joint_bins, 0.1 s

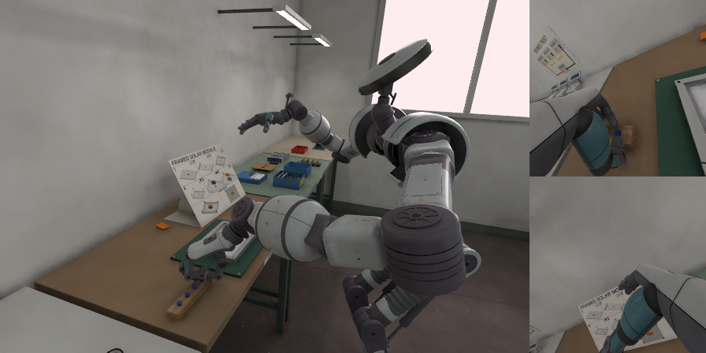R joints 24 65 30 138 -115 61 -80, 609 -338 1165, 49 76 -43, 82 -57 -9, 119, tips 21 -14 152, 30 130 154, 6 130 155. L joints 105 67 -93 117 34 -64 79, 719 332 822, 9 2 -100, -97 -21 -9, 9, tips 24 -37 133, 26 -79 135, 9 -54 92. Torso joints 396. Camera 549 1076 1385, 0 -95 -30, -100 -1 4

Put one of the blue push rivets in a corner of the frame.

128 128 128 128 128 128 128 255 128 128 128 128 128 128 128 128 128 128 128 128 128 128 128 128 19 128 128 128 128 128 128 128 128 128 128
